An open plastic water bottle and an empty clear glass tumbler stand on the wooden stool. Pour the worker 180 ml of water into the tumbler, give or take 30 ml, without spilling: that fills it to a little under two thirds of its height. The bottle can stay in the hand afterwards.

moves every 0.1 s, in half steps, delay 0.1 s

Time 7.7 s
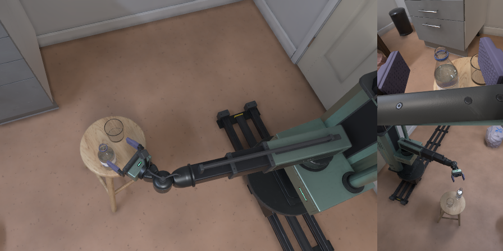C565 R457757338417500556556500583094e522756317

R500500500
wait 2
R500502500
R500510500e500512500
R500524500e500526500
R500536500e500536500
R500544500e500540500
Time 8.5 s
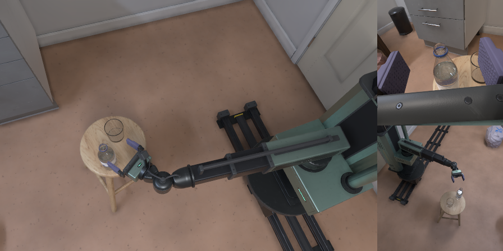C565 R457761338417500556556500583094e522761317

R500554500e500542500
R500556500e500544500
R500550500e500542500
R500550500e500542500
R500548500e500542500
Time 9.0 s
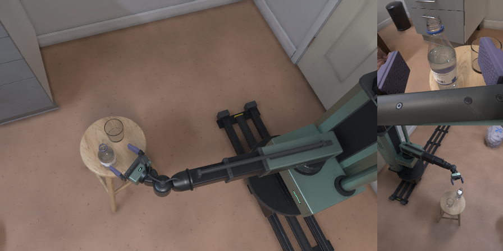C565 R457775338417502556556500583094e522774317

R500550500e500542500
R500548500e500542500
R500548500e500542500
R500548500e500542500
R500548500e500542500
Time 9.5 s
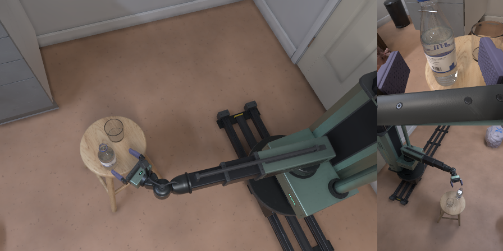C565 R457787338417502556556500583094e522786317

R500550500e500542500
R500548500e500542500
R500542500e500542500
R500530500e500538500
R500516500e500520500
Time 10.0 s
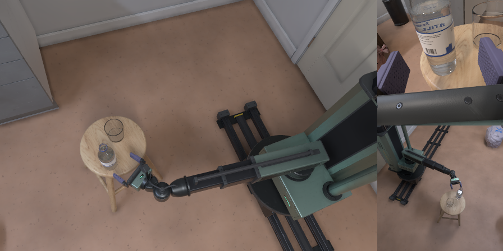C565 R457798338417501556556500583094e522798317

hold
hold
R479498509
R455500519
R444500527
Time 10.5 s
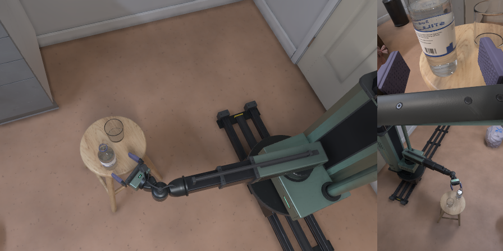C565 R453799340417500556556500583094e517799318

R442500532
R446500531
R454500529
R467500522
R481500513
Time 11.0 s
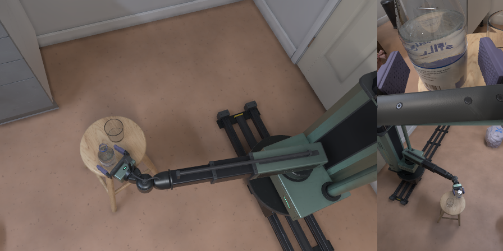C565 R439799348417501556556500583094e504799325

R492500506
hold
R500500500500500500460
hold
hold
hold
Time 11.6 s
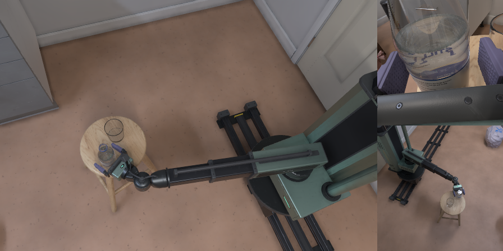C565 R438799348417501556556500583082e503799325

hold
hold
hold
hold
hold
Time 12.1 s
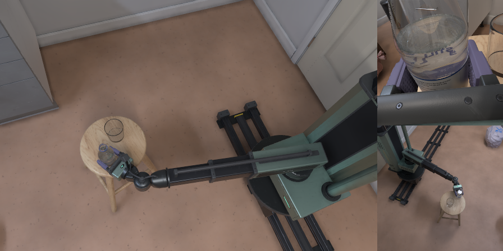C565 R438799348417501556556500583061e503799325

hold
R500494500500500500504
R500482500e500482500
R500466500e500468500
R500460500e500462500
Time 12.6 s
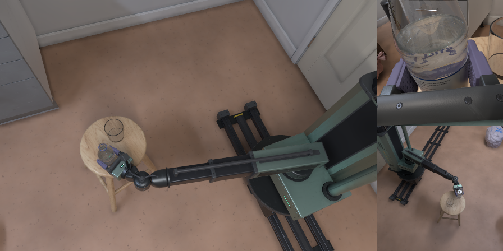C565 R438795348417501556556500583061e503795325

R500464500e500468500
R500478500e500482500
Re500496500
hold
hold
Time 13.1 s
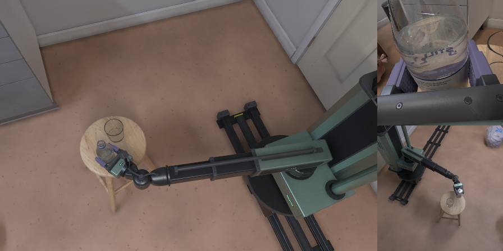C565 R438790348417501556556500583061e503790325

hold
R490500503492500506500
R476500507485500511500
R465500512479500515500
R461500514473500520500
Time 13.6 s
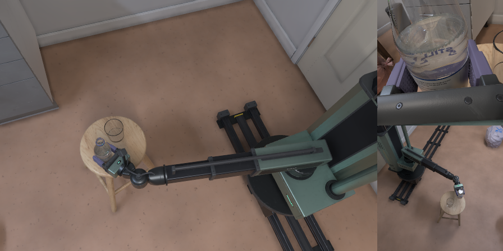C565 R433790350417501556555513582061e498790326

R461500518469500522500
R463500520465500524500
R469500520462500526500
R479498515462500528500
R489498509462500528500
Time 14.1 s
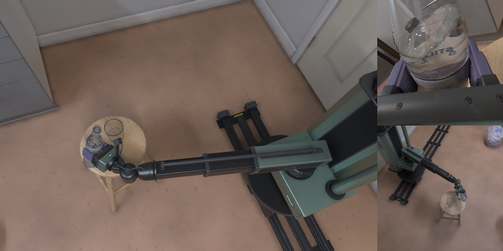C565 R424790355417500556547553570061e489790331

R496500502460500529500
R502500500462500526500
R502500500463500524500
R500500500467500522500
R500500500471500520500
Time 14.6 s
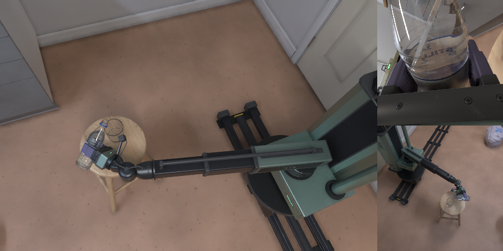C565 R423790355417501555530584545061e489790331

R500500500477500517500
R500500500481500513500
R500500500490500507500
R502498500496500502500
hold
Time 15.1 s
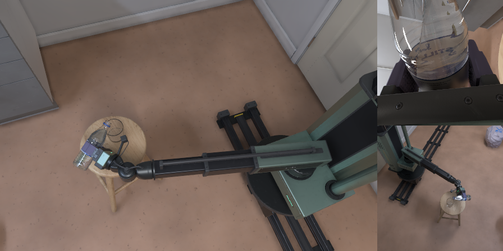C565 R424790355417500555521592532061e489790331

R500498500
hold
R498498498494500504500
R498498496487500509500
R498498496483500511500
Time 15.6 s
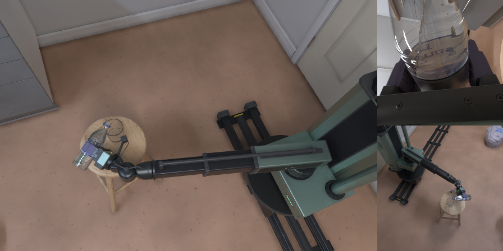C565 R423790355417500555518594528061e488790331

R498498496481500513500
R498498496481500511500
R500500498485500509500
R500500498489500509500
R500500500491500509500
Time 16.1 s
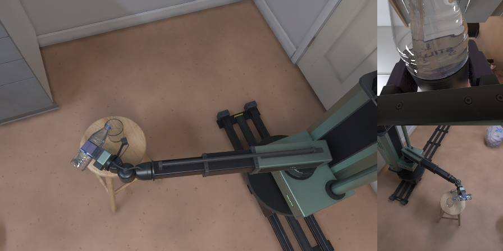C565 R423790354417500555508599512061e488790330

R500500500492500506500
R500498500494500502500
hold
R500498500498500502500
hold
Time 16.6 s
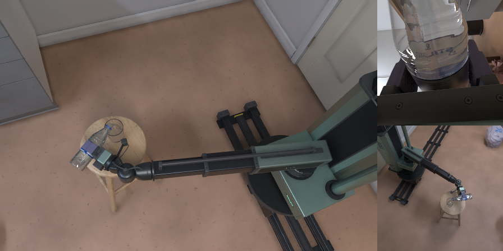C565 R423790354417500555505600507061e488790330

R500500500498500502500
hold
hold
R502500500498500502500
hold
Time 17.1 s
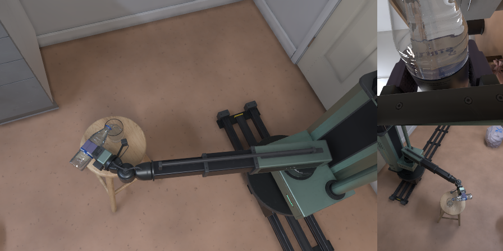C565 R423790354417501555504600506061e488790330

R500500500
hold
R500500500498500502500
hold
R500500500498500502500
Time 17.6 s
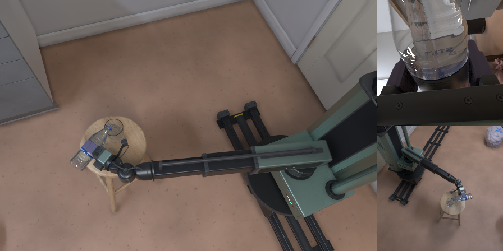C565 R423790354417501555504600504061e488790330

hold
hold
R500500500500500502500
R500500500498500502500
hold
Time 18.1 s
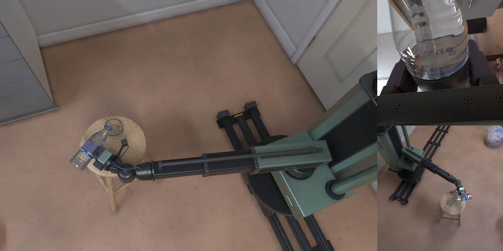C565 R423791354417500555502600503061e488790330

hold
R500498500498500502500
hold
R500498500498500500500
hold
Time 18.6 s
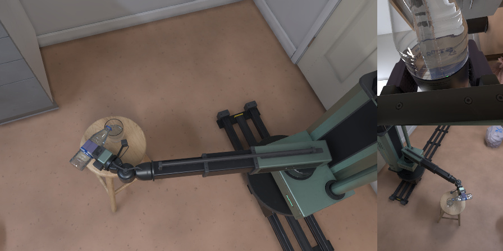C565 R423790354417500555501600502061e488790330

R502500500498500502500
hold
hold
R500498500498500500500
hold
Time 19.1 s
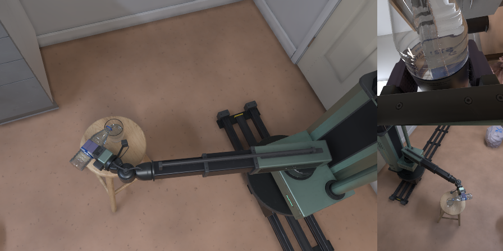C565 R423790354417500555501600500061e488790330

hold
R500500500498500502500
hold
hold
hold
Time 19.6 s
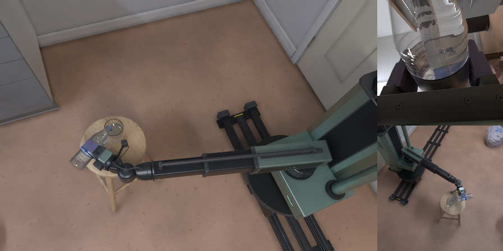C565 R423790354417500555500600499061e488790330

hold
R500500500502500500500
R500500500506500498500
R500500500512500493500
R500500500521500487500
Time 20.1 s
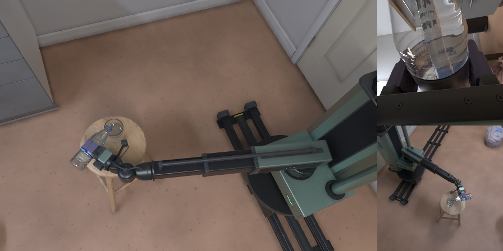C565 R423790354417500555503600504061e488790330

R500500502529500482500
R502500506535500478500
R506500508538500474500
R509500511540500473500
R509500513539500476500
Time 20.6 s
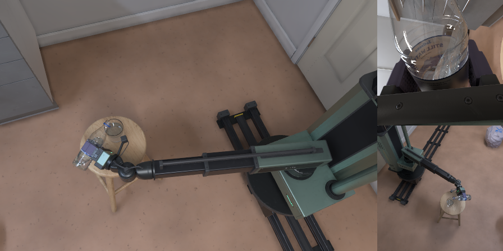C565 R424790356417501555525589537061e489790332

R507500510539500476500
R502500504539500476500
R498500496539500476500
R493500490539500476500
R491500487539500476500
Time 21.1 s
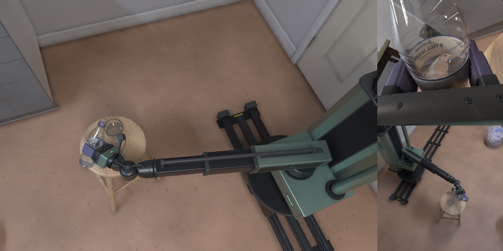C565 R424790356417500556544561566061e489790332

R489500485538500474500
R489500483538500474500
R491498485539500476500
R491500487539498476500
R493500490537498476500
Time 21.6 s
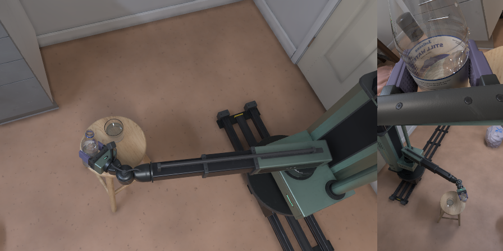C565 R421790352417500556555519582061e486790328

R498500494529500482500
R498500498517500489500
R498500500508500494500
R500498500502500498500
hold
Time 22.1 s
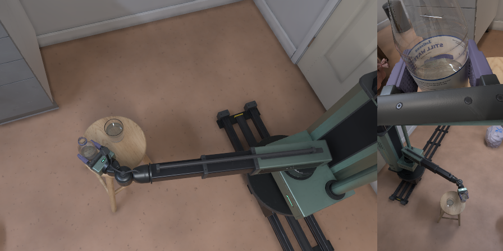C565 R421790351417500556556500583061e486790327

hold
hold
hold
hold
hold
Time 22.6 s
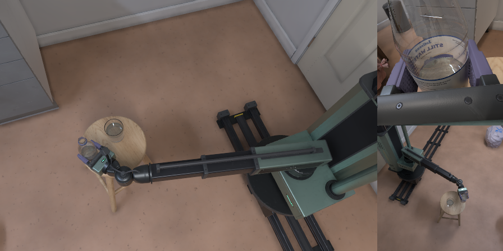C565 R421790351417500555555500583061e486790327

hold
hold
hold
hold
hold
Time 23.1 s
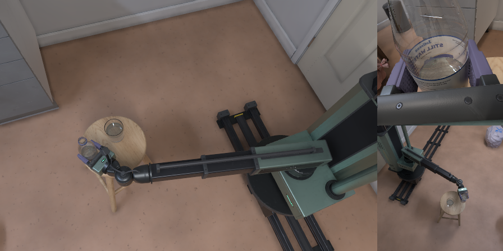C565 R421790351417500555555500583061e486790327

hold
hold
hold
hold
hold
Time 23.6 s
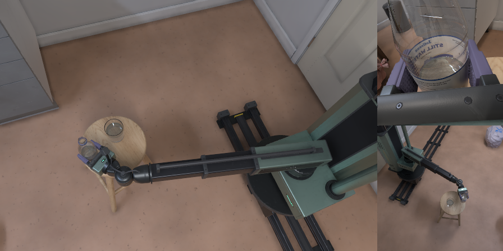C565 R421790351417500555555500583061e486790327

hold
hold
hold
hold
hold
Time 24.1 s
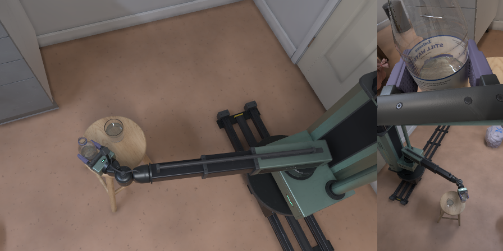C565 R421790351417500555555500583061e486790327

done
